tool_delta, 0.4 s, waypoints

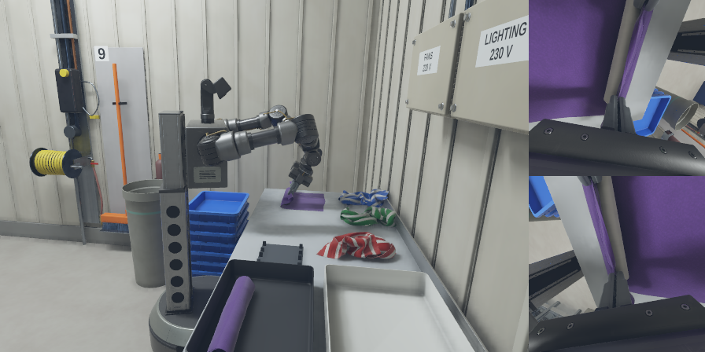R 138 498 1592, -46 88 7, 87 47 -13, 2. L 160 498 1730, -46 88 7, -88 -47 13, 2. Base. Camera 558, 0 25 97, 100 -1 0

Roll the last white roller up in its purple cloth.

R500500500500500500498 L500500500500500500498 B500500500
